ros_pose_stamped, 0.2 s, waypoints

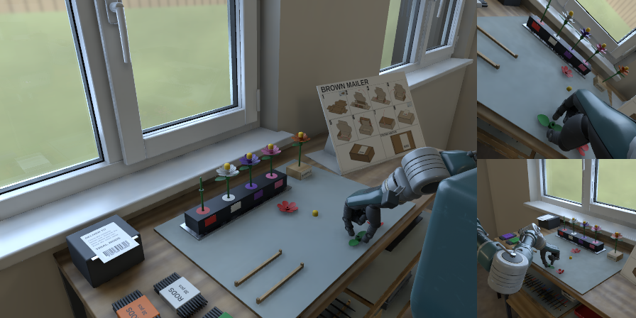R 418 -154 826, 0 0 -100, 95 30 0, 9, tips 15 30 125, 16 63 126, 7 43 74, -10 40 66, -21 39 59. Base. Camera -43 375 1329, 82 -40 -42, -45 -89 -3
pose: {position: {x: 0.4181, y: -0.1542, z: 0.8261}, orientation: {x: 0.592, y: 0.806, z: -0.001, w: 0.001}}
gripper: {position: 0.0087}
thumb: {thumb_x: 0.0148, thumb_y: 0.0297, thumb_z: 0.1247}
index: {index_x: 0.0155, index_y: 0.0635, index_z: 0.1259}
middle: {middle_x: 0.0066, middle_y: 0.0433, middle_z: 0.0741}
ring: {ring_x: -0.0100, ring_y: 0.0403, ring_z: 0.0658}
little: {little_x: -0.0211, little_y: 0.0390, little_z: 0.0594}
base: {forward: 0.0000, left: 0.0000, turn_left: 0.000}

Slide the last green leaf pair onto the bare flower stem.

pose: {position: {x: 0.4183, y: -0.1538, z: 0.8233}, orientation: {x: 0.591, y: 0.806, z: 0.000, w: 0.001}}
gripper: {position: 0.0086}
thumb: {thumb_x: 0.0149, thumb_y: 0.0296, thumb_z: 0.1247}
index: {index_x: 0.0155, index_y: 0.0637, index_z: 0.1259}
middle: {middle_x: 0.0066, middle_y: 0.0432, middle_z: 0.0741}
ring: {ring_x: -0.0102, ring_y: 0.0404, ring_z: 0.0653}
little: {little_x: -0.0215, little_y: 0.0390, little_z: 0.0597}
